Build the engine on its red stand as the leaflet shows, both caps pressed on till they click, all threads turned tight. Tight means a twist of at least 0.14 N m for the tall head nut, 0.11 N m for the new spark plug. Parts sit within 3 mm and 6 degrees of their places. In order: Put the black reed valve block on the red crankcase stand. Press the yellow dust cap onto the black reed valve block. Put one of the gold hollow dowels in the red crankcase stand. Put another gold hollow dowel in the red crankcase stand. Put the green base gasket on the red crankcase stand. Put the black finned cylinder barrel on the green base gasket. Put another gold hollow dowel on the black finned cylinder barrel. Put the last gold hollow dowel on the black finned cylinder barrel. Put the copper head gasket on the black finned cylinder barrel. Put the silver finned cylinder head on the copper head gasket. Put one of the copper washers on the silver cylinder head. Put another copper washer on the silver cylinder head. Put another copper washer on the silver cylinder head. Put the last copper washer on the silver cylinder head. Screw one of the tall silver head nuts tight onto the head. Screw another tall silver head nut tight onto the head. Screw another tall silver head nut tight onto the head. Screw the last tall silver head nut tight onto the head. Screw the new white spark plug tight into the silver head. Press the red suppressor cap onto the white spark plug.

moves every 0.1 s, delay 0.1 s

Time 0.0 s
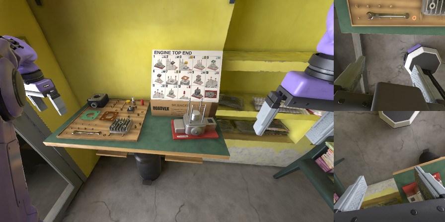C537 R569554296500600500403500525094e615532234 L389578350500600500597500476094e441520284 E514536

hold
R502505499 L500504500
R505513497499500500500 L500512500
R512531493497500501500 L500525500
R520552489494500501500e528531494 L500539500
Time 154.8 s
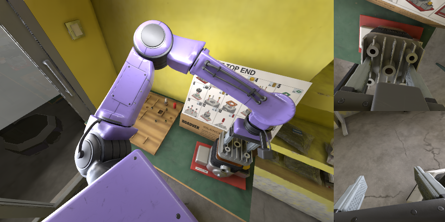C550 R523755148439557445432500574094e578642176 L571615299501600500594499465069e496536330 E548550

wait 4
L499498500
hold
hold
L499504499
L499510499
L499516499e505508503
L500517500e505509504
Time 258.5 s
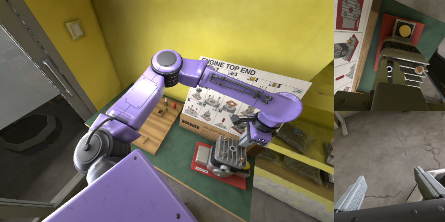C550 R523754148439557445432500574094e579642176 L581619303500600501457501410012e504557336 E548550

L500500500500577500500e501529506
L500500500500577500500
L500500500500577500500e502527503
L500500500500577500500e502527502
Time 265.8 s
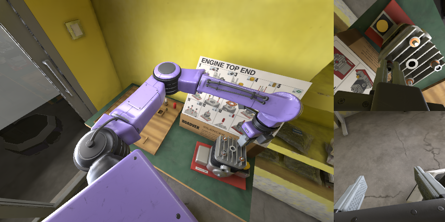C550 R523754148439557445432500574094e578642176 L581620303500600500401500489012e505566338 E548550

L500500500500578500500e502530501
L500500500500578500500
L500500500499578500500e501530499
L500500500499578500500
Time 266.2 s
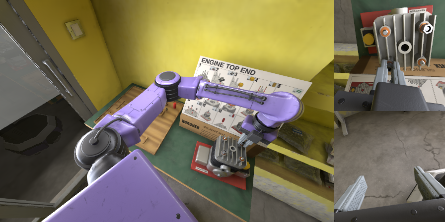C550 R523754148439557445432500574094e579642176 L581620303500600501427499569012e506575338 E548550

L500500500499578500500e502531496
L500500500499576500500
L500500500499567500500
L500500500499553500500
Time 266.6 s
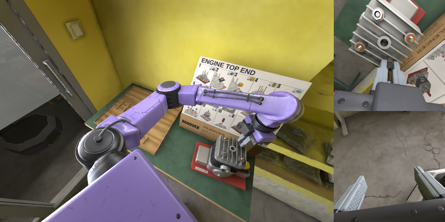C550 R523755148439557445432500574094e578642176 L581620303500600500505500600012e507584337 E548550

L500500500499533500500e502514496
L500500500500517500510
L500500500500506500509
L500501500500500500500
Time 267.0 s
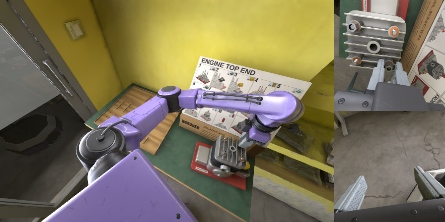C550 R523755148439557445432500574094e578642176 L581620303500600500541500591022e508589336 E548550

L499501500500488500500
L499500500500474500500
L500500500500454500500e497483505
L500499500499439500500
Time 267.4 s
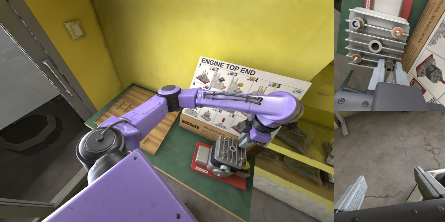C550 R523755148439557445432500574094e578642176 L581620303500600500527500596021e507588336 E548550

L500500500499428500500e495477506
L500499500500424499500
L500500500500422500500e496474504
L500499500500421500500
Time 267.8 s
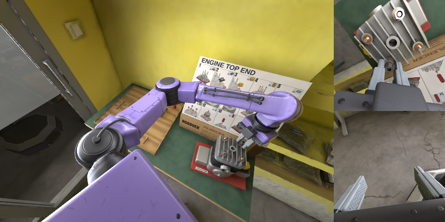C550 R523755148439557445432500574094e578642176 L581620303500600500452500588021e506580338 E548550

L500500500500421500500e497473501
L500499501500421500500
L500499501500422500500e498476499
L500499501500422500500
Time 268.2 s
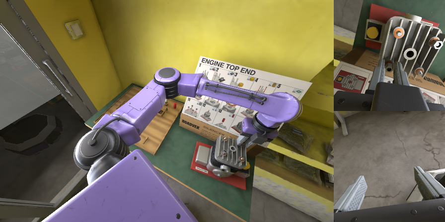C550 R523754148439557445432500574094e578642176 L581620303500600500402500519021e505571338 E548550

L500500500500422500500e498475497
L500500500500421500500
L500500500500421500500e499473494
L500499500500421500500
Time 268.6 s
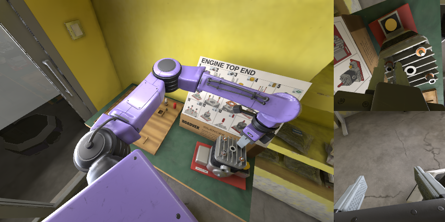C550 R523755148439557445432500574094e578642176 L581620303500600500422500437021e505563337 E548550

L499499500500422500500e499474492
L499499500500422500500
L499500500500422500500e499474489
L500500500500421500500
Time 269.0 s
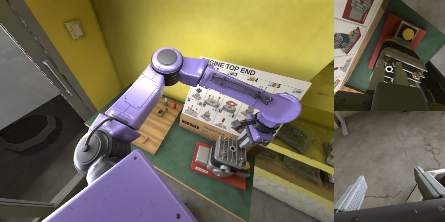C550 R523755148439557445432500574094e578642176 L581620303500600501498501400021e504554335 E548550

L500500500500421500500e500473486
L500499500500421499500
L500499500500422499500e501474483
L500499500500424500500
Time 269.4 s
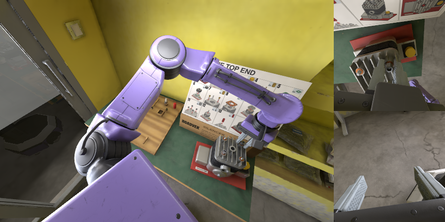C550 R523755148439557445432500574094e578642176 L581620303500600500576501435021e505544330 E548550

L500499500500434500500e502479482
L501499501500447500500
L500500500500467500500
L500500501500483500500
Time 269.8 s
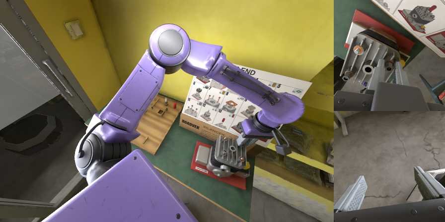C550 R523755148439557445432500574094e578642176 L581620304499600500600501500021e505537324 E548550

hold
hold
hold
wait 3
L499500499
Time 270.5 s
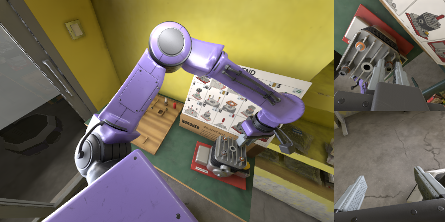C550 R523755148439557445432500574094e579642176 L581620304499600500600501509021e505535323 E548550

hold
hold
L499500500
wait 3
L500500500500500500479
